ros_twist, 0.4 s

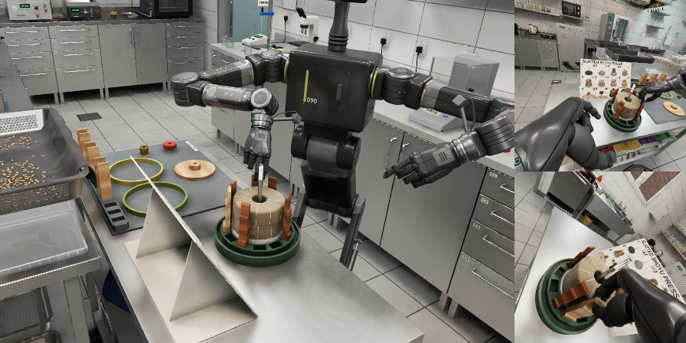R 417 -65 167, 12 -9 -99, 89 46 7, 4, tips 14 38 124, 23 56 126, 6 57 125, -10 43 56, -22 42 51. L 431 317 292, -35 -62 -70, -87 49 0, 43, tips 15 -7 124, 15 -86 125, 6 -44 74, -10 -40 66, -22 -39 59. Base. Camera 1427 405 741, -81 -38 -45, -45 89 5

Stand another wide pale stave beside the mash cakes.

right_twist: {linear: {x: 0.000, y: 0.002, z: -0.010}, angular: {x: 0.00, y: 0.00, z: 0.00}}
right_gripper: {position: 0.000}
right_thumb: {thumb_x: 0.000, thumb_y: 0.000, thumb_z: 0.000}
right_index: {index_x: 0.000, index_y: 0.000, index_z: 0.000}
right_middle: {middle_x: 0.000, middle_y: 0.000, middle_z: 0.000}
right_ring: {ring_x: 0.000, ring_y: 0.000, ring_z: 0.000}
right_little: {little_x: 0.000, little_y: 0.000, little_z: 0.000}
left_twist: {linear: {x: -0.001, y: 0.000, z: 0.000}, angular: {x: 0.00, y: 0.00, z: 0.00}}
left_gripper: {position: 0.043}
left_thumb: {thumb_x: 0.000, thumb_y: 0.000, thumb_z: 0.000}
left_index: {index_x: 0.000, index_y: 0.000, index_z: 0.000}
left_middle: {middle_x: 0.000, middle_y: 0.000, middle_z: 0.000}
left_ring: {ring_x: 0.000, ring_y: 0.000, ring_z: 0.000}
left_little: {little_x: 0.000, little_y: 0.000, little_z: 0.000}
cmd_vel: {linear: {x: 0.000, y: 0.000}, angular: {z: 0.000}}
